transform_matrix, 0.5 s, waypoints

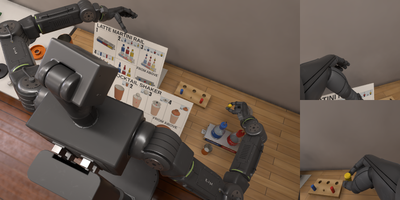R 466 -399 228, 17 73 -66, 97 -24 -1, 3, tips 13 28 104, 13 49 106, 6 38 54, -9 36 48, -18 35 44. L 578 150 410, 1 -77 -64, -100 0 0, 81, tips 13 10 103, 18 -89 104, 3 -90 105, -11 -90 102, -23 -88 86. Base. Camera -84 -248 1243, 38 17 -91, 41 -91 0
right matrix: 0.163 0.971 0.174 0.466 0.643 -0.239 0.728 -0.399 0.748 -0.007 -0.663 0.228; gripper: 0.003; thumb: 0.013 0.028 0.104; index: 0.013 0.049 0.106; middle: 0.006 0.038 0.054; ring: -0.009 0.036 0.048; little: -0.018 0.035 0.044
left matrix: 0.000 -1.000 0.007 0.578 -0.639 -0.005 -0.769 0.150 0.769 -0.004 -0.639 0.410; gripper: 0.081; thumb: 0.013 0.010 0.103; index: 0.018 -0.089 0.104; middle: 0.003 -0.090 0.105; ring: -0.011 -0.090 0.102; little: -0.023 -0.088 0.086
base: 0.000 0.000 0.000

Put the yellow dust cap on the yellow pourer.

right matrix: 0.329 0.876 0.353 0.408 0.606 -0.482 0.632 -0.524 0.724 0.006 -0.690 0.268; gripper: 0.000; thumb: 0.013 0.036 0.102; index: 0.014 0.041 0.103; middle: 0.005 0.038 0.054
left matrix: 0.000 -1.000 0.007 0.578 -0.639 -0.006 -0.769 0.150 0.769 -0.004 -0.639 0.410; little: -0.024 -0.088 0.086
base: 0.000 0.000 -0.001
